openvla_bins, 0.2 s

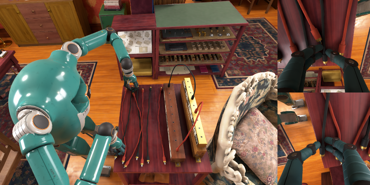R -114 320 886, 12 66 75, 98 4 -20, 11, tips 0 -17 146, 12 10 147, -12 12 147. L -48 -24 1173, 11 64 76, -98 -7 20, 7, tips 0 13 146, 12 -10 147, -12 -11 148. Base. Camera 888, -6 -65 -76

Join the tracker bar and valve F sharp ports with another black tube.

128 128 128 128 128 127 11 128 128 128 128 126 128 128 126 128 128 128 128 128 128 128 8 128 129 128 128 130 128 128 127 128 128 128 128
